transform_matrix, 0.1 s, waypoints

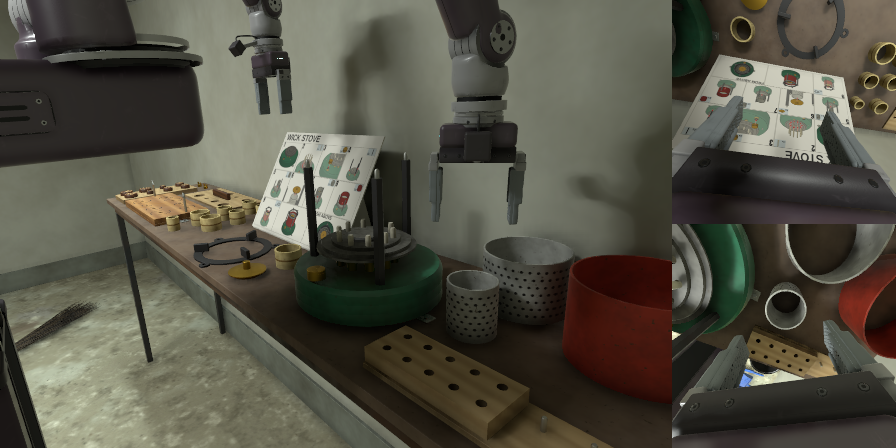R 459 -276 188, -2 1 -100, 60 -80 -1, 91. L 477 295 338, 1 0 -100, 0 100 0, 94. Base. Camera -36 -625 352, 57 77 -28, 80 -60 -6
right matrix: 0.801 0.598 -0.016 0.459 0.598 -0.802 0.006 -0.276 -0.010 -0.014 -1.000 0.188; gripper: 0.091
left matrix: -1.000 -0.001 0.006 0.477 -0.001 1.000 -0.004 0.295 -0.006 -0.004 -1.000 0.338; gripper: 0.094
base: 0.000 0.000 0.000

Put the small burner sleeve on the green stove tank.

right matrix: 0.782 0.624 -0.006 0.458 0.624 -0.782 0.000 -0.277 -0.005 -0.004 -1.000 0.156
left matrix: -1.000 0.000 -0.001 0.477 0.000 1.000 0.000 0.296 0.001 0.000 -1.000 0.338
